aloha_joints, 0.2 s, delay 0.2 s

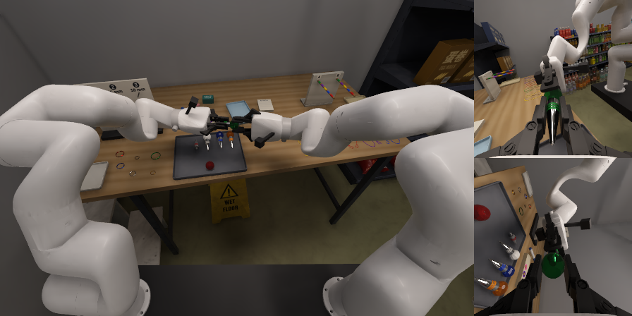R joints 31 10 -19 125 106 75 140, 547 -12 177, 18 98 -4, 11 2 99, 33. L joints 5 27 -3 105 88 98 -142, 558 52 179, -18 -98 4, -97 17 -18, 19. Camera -24 0 644, 66 0 -75, -1 -100 0
[0.091, 0.463, -0.052, 1.827, 1.529, 1.716, -2.472, 0.21, 0.535, 0.183, -0.334, 2.174, 1.855, 1.309, 2.451, 0.37]

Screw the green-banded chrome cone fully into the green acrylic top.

[0.093, 0.464, -0.054, 1.822, 1.524, 1.710, -2.468, 0.34, 0.532, 0.186, -0.334, 2.170, 1.854, 1.324, 2.453, 0.00]
